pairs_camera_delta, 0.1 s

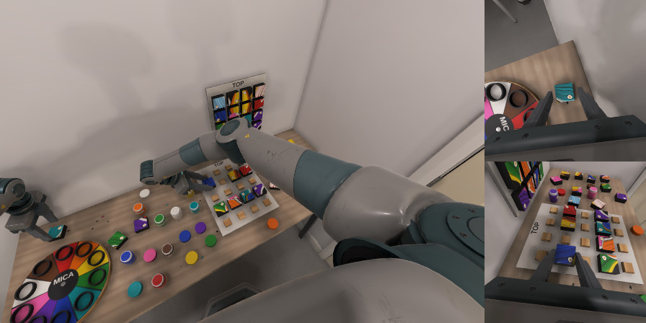R -158 98 840, 58 23 78, 48 68 -56, 49. L -733 257 717, -20 68 71, -30 -73 61, 63. Base. Camera 1585, 0 -64 -77

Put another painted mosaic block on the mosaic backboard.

R: position x=-1 y=+8 z=+11 rotation rx=+0.0 ry=+0.4 rz=-0.4 grip=-10 | L: position x=+2 y=+11 z=+10 | base forward=+0 left=+0 turn_left=+0.0
